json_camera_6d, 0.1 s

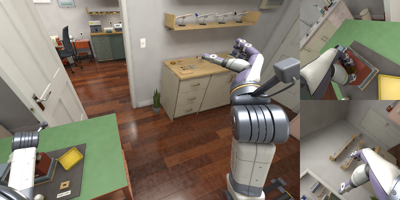R 210 -142 352, -42 -70 58, 90 -40 17, 96, tips 15 -12 123, 21 106 124, 4 106 125, -13 107 122, -28 104 102. L -583 296 619, 0 76 65, 100 3 -4, 21, tips 17 -27 124, 24 -61 125, 7 -63 126, -10 -41 57, -22 -41 52. Base. Camera 778, 0 -77 -63
{"right": {"position": [0.210, -0.142, 0.352], "rotation": [-0.112, -0.594, -0.797, 0.902, -0.398, 0.170], "gripper": 0.096, "thumb": [0.015, -0.012, 0.123], "index": [0.021, 0.106, 0.124], "middle": [0.004, 0.106, 0.125], "ring": [-0.013, 0.107, 0.122], "little": [-0.028, 0.104, 0.102]}, "left": {"position": [-0.583, 0.296, 0.619], "rotation": [0.046, -0.646, 0.762, 0.999, 0.028, -0.037], "gripper": 0.021, "thumb": [0.017, -0.027, 0.124], "index": [0.024, -0.061, 0.125], "middle": [0.007, -0.063, 0.126], "ring": [-0.010, -0.041, 0.057], "little": [-0.022, -0.041, 0.052]}, "base": [0.000, 0.000, 0.000]}

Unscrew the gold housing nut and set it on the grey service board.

{"right": {"position": [0.211, -0.142, 0.351], "rotation": [-0.111, -0.593, -0.798, 0.901, -0.398, 0.171], "gripper": 0.096, "thumb": [0.015, -0.012, 0.123], "index": [0.021, 0.106, 0.124], "middle": [0.004, 0.106, 0.125], "ring": [-0.013, 0.107, 0.122], "little": [-0.028, 0.104, 0.102]}, "left": {"position": [-0.580, 0.296, 0.618], "rotation": [-0.452, -0.566, 0.690, 0.892, -0.285, 0.350], "gripper": 0.005, "thumb": [0.016, -0.045, 0.119], "index": [0.023, -0.051, 0.122], "middle": [0.006, -0.047, 0.119], "ring": [-0.010, -0.042, 0.057], "little": [-0.021, -0.041, 0.052]}, "base": [0.000, 0.000, 0.000]}
